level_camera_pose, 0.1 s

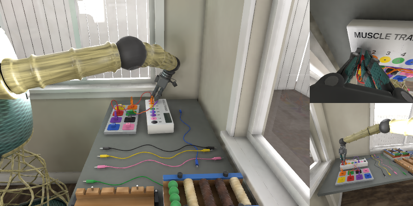R -6 491 1181, -43 90 7, -19 -1 -98, 11. Camera 574, -1 41 91, 100 2 0
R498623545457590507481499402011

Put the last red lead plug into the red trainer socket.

R498622545456589508482500402000
